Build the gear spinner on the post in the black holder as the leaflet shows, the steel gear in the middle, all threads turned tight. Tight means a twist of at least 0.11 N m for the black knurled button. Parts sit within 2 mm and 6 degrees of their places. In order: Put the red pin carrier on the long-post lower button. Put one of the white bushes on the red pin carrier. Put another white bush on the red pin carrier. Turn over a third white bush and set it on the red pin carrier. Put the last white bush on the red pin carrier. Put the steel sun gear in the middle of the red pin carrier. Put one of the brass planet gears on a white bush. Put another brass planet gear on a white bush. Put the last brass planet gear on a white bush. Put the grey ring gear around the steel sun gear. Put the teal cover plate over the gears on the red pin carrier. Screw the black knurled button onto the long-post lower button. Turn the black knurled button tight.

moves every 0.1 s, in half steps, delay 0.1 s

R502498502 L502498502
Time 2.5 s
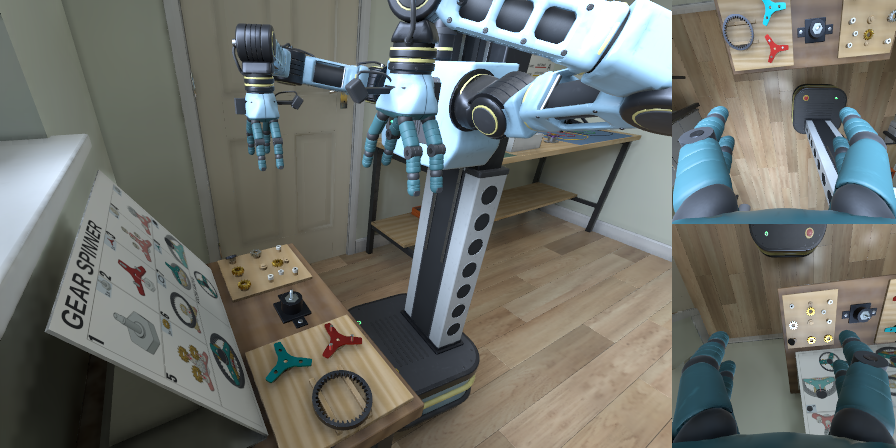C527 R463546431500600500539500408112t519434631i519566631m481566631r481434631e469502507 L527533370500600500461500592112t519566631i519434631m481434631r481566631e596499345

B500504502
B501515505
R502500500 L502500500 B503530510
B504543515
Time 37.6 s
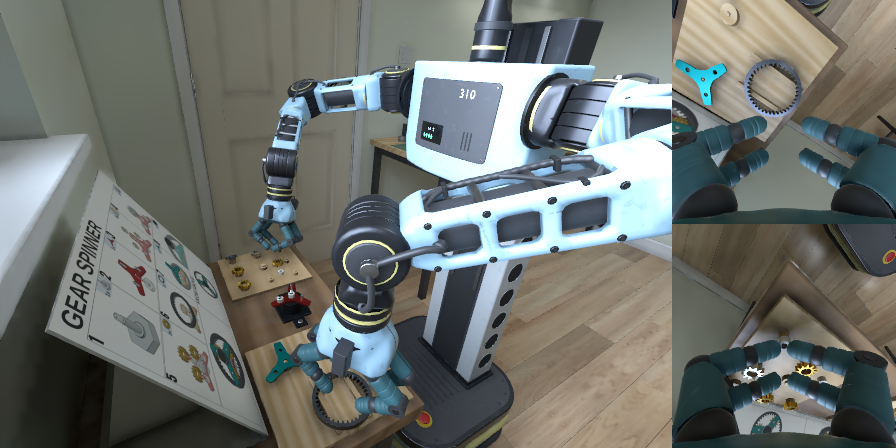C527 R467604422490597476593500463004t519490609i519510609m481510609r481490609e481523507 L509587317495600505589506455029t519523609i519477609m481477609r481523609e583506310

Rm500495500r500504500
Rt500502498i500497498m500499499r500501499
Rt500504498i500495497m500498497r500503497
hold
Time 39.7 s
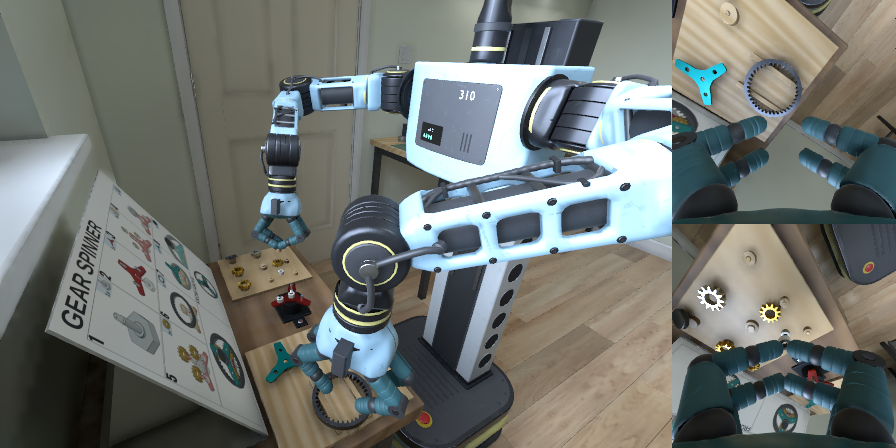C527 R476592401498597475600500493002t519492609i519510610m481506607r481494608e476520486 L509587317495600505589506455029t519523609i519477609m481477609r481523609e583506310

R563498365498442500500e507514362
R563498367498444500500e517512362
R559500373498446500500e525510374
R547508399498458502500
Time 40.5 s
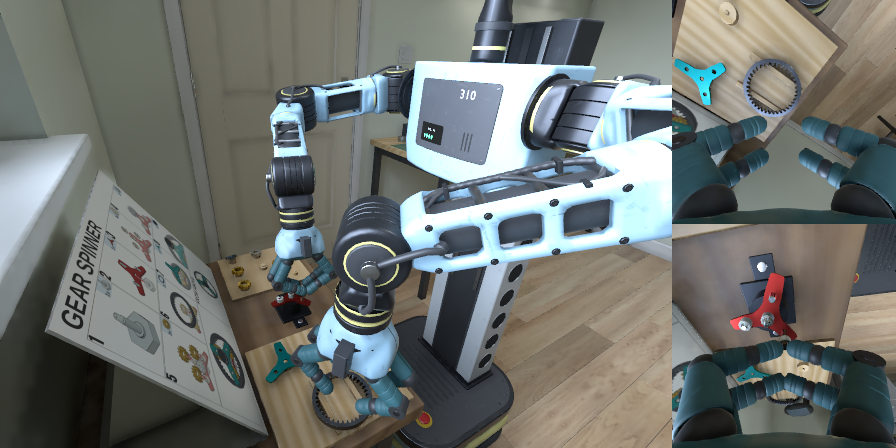C527 R490594369509597477593500538002t519492609i519510610m481506607r481494608e480524457 L509587317495600505589506455029t519523609i519477609m481477609r481523609e583506310

hold
hold
hold
hold
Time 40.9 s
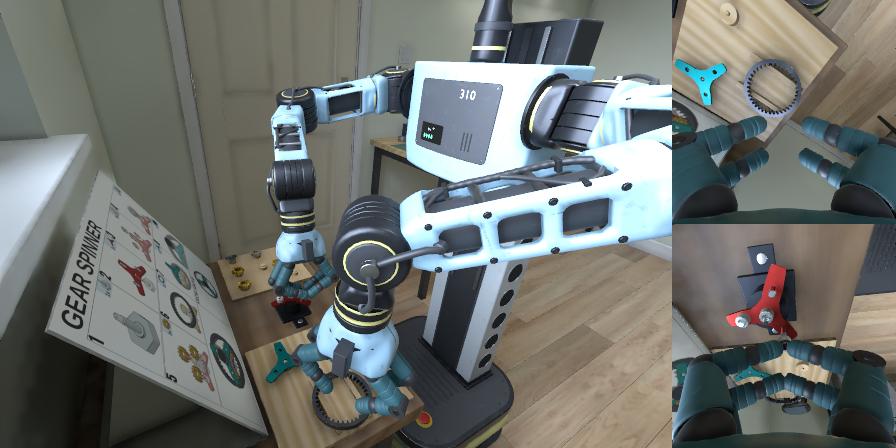C527 R491595368509597476592501539002t519492609i519510610m481506607r481494608e480525456 L509587317495600505589506455029t519523609i519477609m481477609r481523609e583506310

R500500502504500500500
R500500502510500500500
R500502502518500500500t500504498i500491493
R500502502524500500500
R500504500524500500500
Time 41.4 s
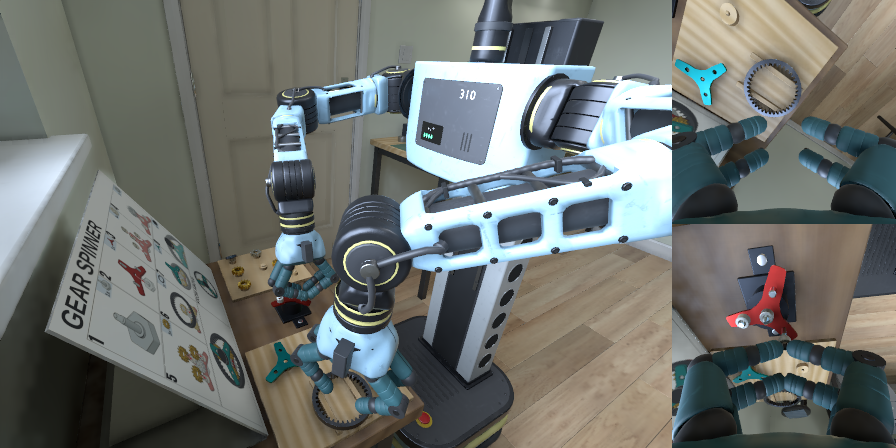C527 R490595368510597480592499539002t519492609i519510610m481506607r481494608e481524454 L509587317495600505589506455029t519523609i519477609m481477609r481523609e583506310

R500506500520500500500
R500508502
R500508502
R500510504
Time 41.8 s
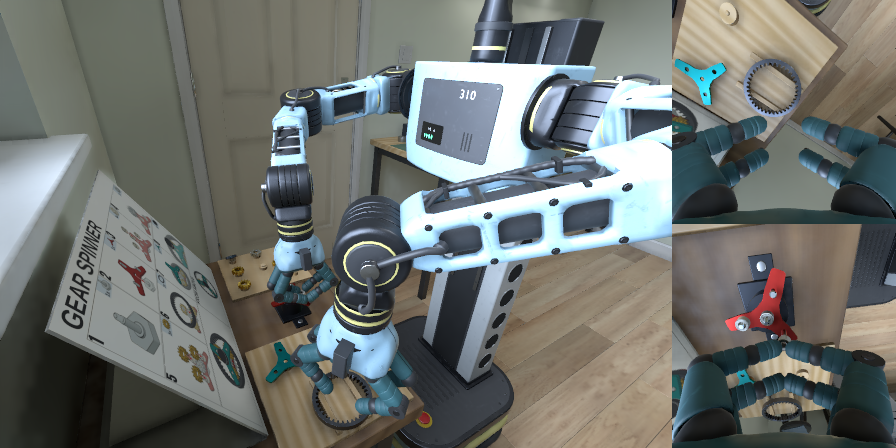C527 R490596368510599491592494539002t519491611i519509608m481506607r481494608e483524448 L509587317495600505589506455029t519523609i519477609m481477609r481523609e583506310

R500510502t500505496i500493496
R500514502
R502514502
R500514502
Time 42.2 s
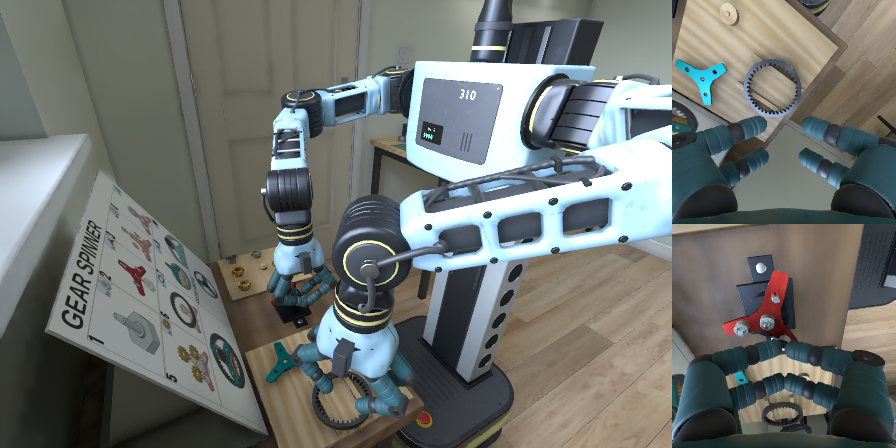C527 R490598368510599492592494539002t519490611i519508607m481506607r481494608e484525447 L509587317495600505589506455029t519523609i519477609m481477609r481523609e583506310

Rt500506495i500496499
hold
R500508504i500498502
hold
